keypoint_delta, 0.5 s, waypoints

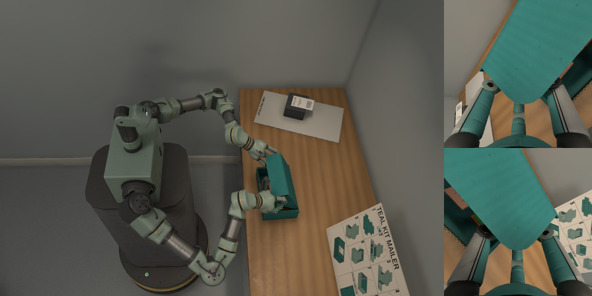R 256 1356 663, 77 58 28, 47 -21 -86, 1, tips 0 -10 146, 1 7 144, -7 2 147. L 244 1355 869, 80 58 -17, -35 21 -91, 1, tips 0 12 145, 0 -6 143, -7 -1 147. Base. Camera 2356, 0 82 57, 100 0 0

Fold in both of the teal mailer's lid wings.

R472547494515473518533453477t500522486i479481480m530485475 L468547492519473494527456532t500480487i480518481m529514475 B500500500
